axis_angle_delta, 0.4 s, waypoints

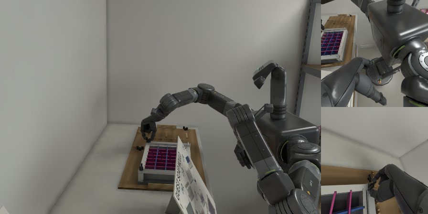R 498 -390 92, 0 0 -100, 72 -69 0, 10, tips 12 30 124, 16 66 126, 6 44 74, -10 40 66, -22 39 60. L 194 198 202, -51 28 -81, 5 95 30, 96, tips 15 12 123, 21 -106 124, 4 -106 125, -13 -107 122, -28 -104 102. Base. Camera 730 1139 659, -18 -95 -25, -98 18 4

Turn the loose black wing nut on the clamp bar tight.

right position: -0.1 0.0 0.0; rotation: 0.01 -0.01 -1.00 5.6; gripper: 0.9; thumb: 1.4 -0.1 0.1; index: -0.2 -0.5 -0.1; middle: 0.0 0.0 0.0; ring: 0.0 0.0 0.0; little: 0.0 0.0 0.0
left position: -0.1 0.0 0.0; rotation: -0.05 0.25 0.97 0.7
base: 0.0 0.0 0.0
